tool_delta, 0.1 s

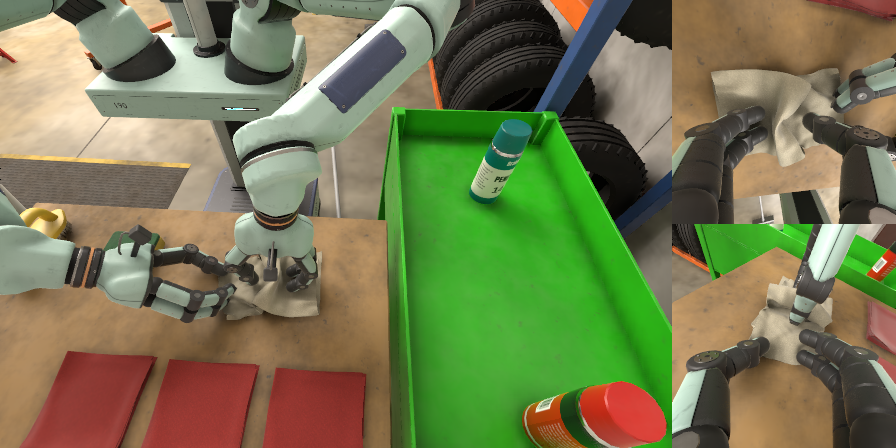R -220 520 263, 78 61 17, 35 -18 -92, 36, tips 0 -30 177, 15 29 178, -15 28 178. L -123 516 271, -19 98 -2, -98 -19 -10, 47, tips 0 36 177, 15 -34 178, -15 -33 178. Camera 1345, -2 80 60, 100 2 0

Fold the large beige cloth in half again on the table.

R495498497500500500502t500498501i500499500m500500500 L501502502494500500504t500501500i500497500m500497501
